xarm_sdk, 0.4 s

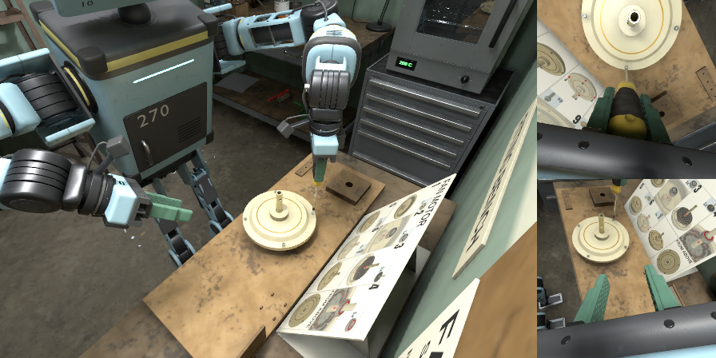R 447 -202 288, 34 70 -63, 93 -15 34, 46. L 535 113 223, 0 0 -100, -67 75 0, 31. Base. Camera 807 -335 694, -50 51 -69, 73 69 -2
right.set_servo_cartesian([447.2, -202.0, 287.8, 151.6, -44.6, 101.6])
right.set_gripper_position(359)
left.set_servo_cartesian([534.7, 112.7, 222.9, -180.0, 0.1, -138.2])
left.set_gripper_position(243)
base.move(0.0, 0.0, 0.0)

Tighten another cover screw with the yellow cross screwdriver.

right.set_servo_cartesian([447.1, -202.0, 287.8, 151.6, -44.6, 101.6])
left.set_servo_cartesian([535.9, 112.4, 222.6, -180.1, 0.2, -85.8])
left.set_gripper_position(3)
